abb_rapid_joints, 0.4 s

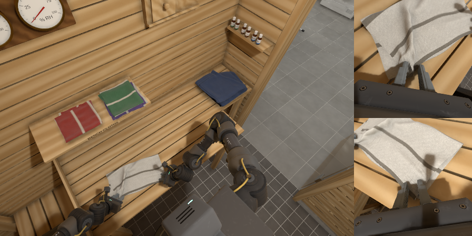R joints 62 38 -118 122 -7 -57 -84, 412 -126 19, 48 34 -81, 52 -85 -5, 22. L joints 74 35 -119 104 -20 -18 -97, 481 119 19, 22 -50 -84, -88 -47 5, 25. Torso joints 806. Base. Camera 122 47 1189, 39 -37 -85, -66 -75 2
T_ROB_R: MoveAbsJ [61.9,37.9,-118.2,121.8,-7.0,-56.7,-84.0], vmax, fine, tool0;
T_ROB_R: g_MoveTo 21.8;
T_ROB_L: MoveAbsJ [74.1,35.1,-119.3,104.4,-19.8,-17.6,-97.1], vmax, fine, tool0;
T_ROB_L: g_MoveTo 25.1;
Set_torso [805.9];
Set_base [0.0,0.0,0.0];

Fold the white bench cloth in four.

T_ROB_R: MoveAbsJ [61.4,38.6,-118.4,122.4,-5.7,-57.1,-85.5], vmax, fine, tool0;
T_ROB_R: g_MoveTo 31.8;
T_ROB_L: MoveAbsJ [73.9,36.2,-119.5,105.1,-19.3,-17.7,-98.0], vmax, fine, tool0;
T_ROB_L: g_MoveTo 36.0;
